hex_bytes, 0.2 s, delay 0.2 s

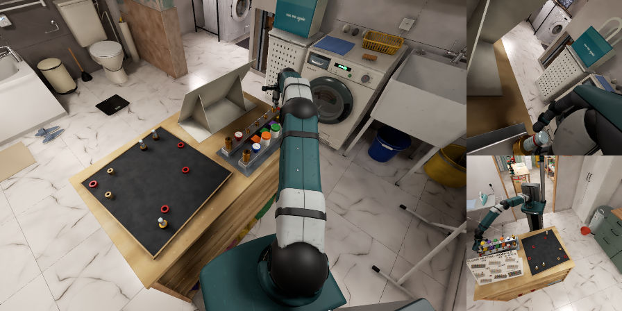R 214 671 873, 0 100 0, 13 0 99, 8, tips 8 30 124, 23 61 126, 7 45 69. Base. Head -18 52. Camera 778, 0 79 62, 100 0 0

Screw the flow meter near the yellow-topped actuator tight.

800800800800800800FFF87D8857D87BC75D7C8800800800800800800800800
